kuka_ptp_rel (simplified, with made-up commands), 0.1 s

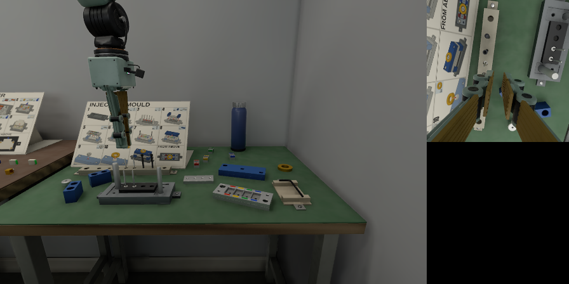R joints 17 43 107 -1 30 76, 742 -215 912, -1 -1 -100, -100 2 1, 17. Torso joints 167. Base. Camera 97 -494 1089, 96 -1 -28, -1 -100 -1

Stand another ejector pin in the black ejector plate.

PTP_REL {A1 -0.33, A2 1.05, A3 -0.48, A4 0.04, A5 -0.58, A6 0.30}
GRIP(16.8)
